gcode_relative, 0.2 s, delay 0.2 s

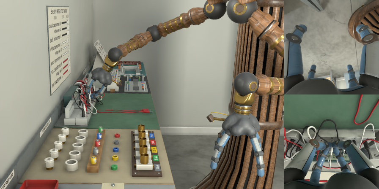R 786 -185 73, 50 -4 -86, 63 71 33, 8, tips 0 -12 175, 12 0 176, 1 15 176, -16 -4 176. L 158 598 51, 0 0 -100, 45 -89 0, 195, tips 0 110 179, 110 0 179, 0 -110 179, -110 0 179. Base. Camera 550 1700 576, -3 -97 -25, -100 3 3

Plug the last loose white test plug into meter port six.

T1 G91 G1 X0.0 Y-0.2 Z-4.8 A0.0 B0.0 C0.0 S0.0
